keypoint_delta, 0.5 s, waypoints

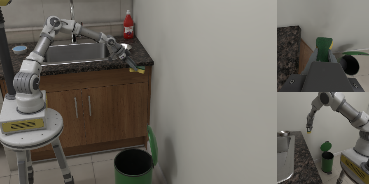R -8 845 1761, 64 76 11, 6 9 -99, 34. Camera 1685, 1 50 86, 100 -1 0

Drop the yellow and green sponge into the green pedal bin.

R493594421484516491483513499
